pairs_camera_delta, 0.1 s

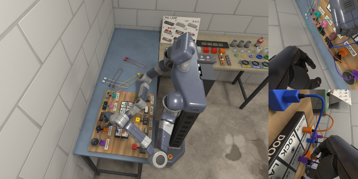R -118 256 1335, -72 26 65, -25 76 -59, 15, tips 15 26 124, 15 68 126, 7 44 71, -10 41 64, -22 40 58. L -188 228 1136, -58 63 52, 9 68 -72, 13, tips 15 -27 124, 15 -66 125, 6 -44 74, -10 -40 66, -21 -39 59. Base. Camera 1289, 0 -61 -79

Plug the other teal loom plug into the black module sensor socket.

R: position x=+0 y=+0 z=+0 grip=-1 thumb thumb_x=+0 thumb_y=+1 thumb_z=+0 index index_x=+0 index_y=-1 index_z=+0 middle middle_x=-1 middle_y=+0 middle_z=+1 ring ring_x=+0 ring_y=+0 ring_z=+2 little little_x=+0 little_y=+0 little_z=+1 | L: position x=+0 y=+0 z=+0 grip=-1 thumb thumb_x=+0 thumb_y=+0 thumb_z=+0 index index_x=+0 index_y=+0 index_z=+0 middle middle_x=+0 middle_y=+0 middle_z=+0 ring ring_x=+0 ring_y=+0 ring_z=-1 little little_x=+0 little_y=+0 little_z=+0 | base forward=+0 left=+0 turn_left=+0.0
